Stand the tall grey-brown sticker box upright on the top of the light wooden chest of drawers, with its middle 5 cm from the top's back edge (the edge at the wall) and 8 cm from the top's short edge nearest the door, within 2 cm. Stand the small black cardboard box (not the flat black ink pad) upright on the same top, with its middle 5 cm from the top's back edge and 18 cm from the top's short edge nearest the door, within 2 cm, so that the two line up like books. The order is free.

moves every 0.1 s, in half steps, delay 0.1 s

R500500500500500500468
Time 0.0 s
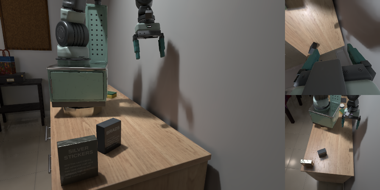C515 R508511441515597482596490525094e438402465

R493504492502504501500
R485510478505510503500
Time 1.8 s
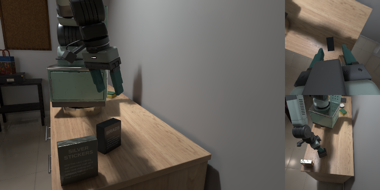C515 R473536383523594526582497442062e427424415

R463530430515528490500e469550449
R463530430516530488500
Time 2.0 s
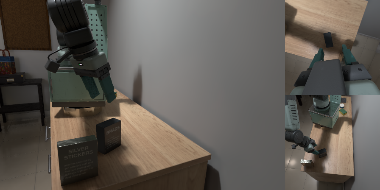C515 R469540376529591529575497434062e424429410

R463532430516530488500
R466532429514530487500
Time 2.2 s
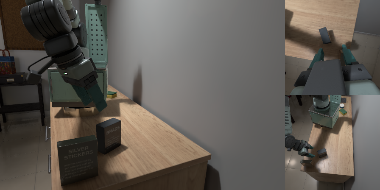C515 R465543368537588531567498426062e419436404

R466534429512530486500
R469536431510530485500
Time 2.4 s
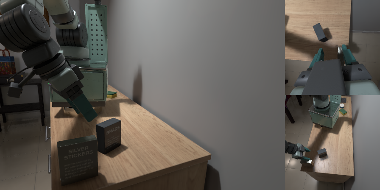C515 R462546362542585531560499420062e417439402

R476536444509524487500
R489530467507516490500
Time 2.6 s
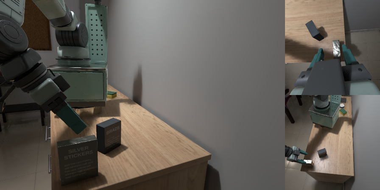C515 R459550355550581529551499414062e412447397

R495520484505510496500
hold
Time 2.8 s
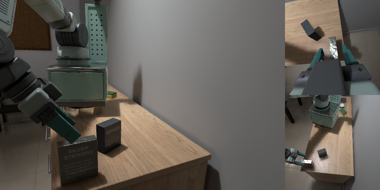C515 R458553352554579529546501411062e409454394

hold
hold
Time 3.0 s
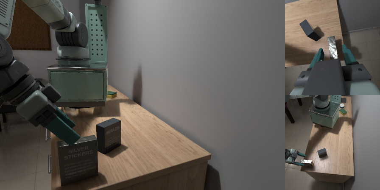C515 R458553351555579529546501411062e409454394

R505512503
R511528506
R518546510
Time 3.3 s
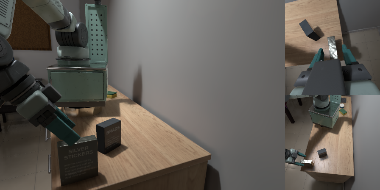C515 R458554352554579529546500411062e409454394

R522556510
R520550509
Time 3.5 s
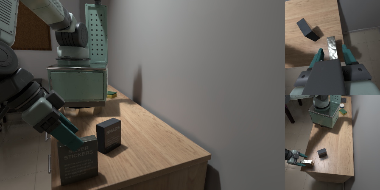C515 R461560353554579529546501411062e411459392

R515540506
R511528506
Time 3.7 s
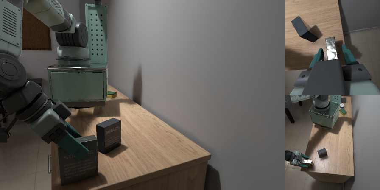C515 R463565354554579529546501411062e412462391

R505516503
R504508502
